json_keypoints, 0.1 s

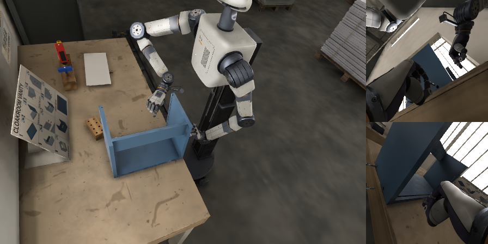R 369 40 915, 32 34 -88, 62 63 47, 0, tips 21 44 80, 17 46 124, 6 43 74, -10 40 66, -22 39 60. L 243 153 861, 100 3 8, 8 1 -100, 0, tips 18 -37 105, 19 -55 108, 7 -45 62, -10 -42 56, -22 -42 51. Base. Camera 678 820 1888, -35 -54 -76, -92 37 16
{"right": {"points": [330.6, -0.9, 1020.6, 363.3, 33.2, 909.9, 375.6, 45.9, 919.2], "thumb": [21.5, 43.9, 80.4], "index": [17.4, 46.3, 124.0], "middle": [5.9, 43.5, 74.1], "ring": [-10.0, 39.8, 66.4], "little": [-22.1, 39.0, 60.0]}, "left": {"points": [123.7, 148.8, 851.5, 244.1, 152.6, 851.5, 242.4, 152.4, 871.4], "thumb": [18.1, -37.3, 105.2], "index": [18.8, -54.5, 107.7], "middle": [6.7, -45.0, 62.5], "ring": [-10.1, -42.5, 56.2], "little": [-21.8, -41.5, 51.2]}, "base": [0.0, 0.0, 0.000]}

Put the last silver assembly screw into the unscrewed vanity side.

{"right": {"points": [330.5, -1.1, 1020.6, 363.3, 33.1, 909.9, 375.6, 45.7, 919.2], "thumb": [21.4, 44.1, 80.4], "index": [16.8, 48.5, 124.5], "middle": [5.9, 43.4, 74.8], "ring": [-9.9, 39.8, 66.7], "little": [-21.9, 38.7, 60.1]}, "left": {"points": [133.2, 149.5, 851.6, 253.6, 153.3, 851.5, 251.9, 153.1, 871.4], "thumb": [18.8, -42.2, 102.5], "index": [20.0, -49.7, 105.1], "middle": [6.7, -45.0, 62.4], "ring": [-10.2, -42.7, 55.9], "little": [-21.1, -40.7, 51.8]}, "base": [0.0, -0.1, 0.000]}
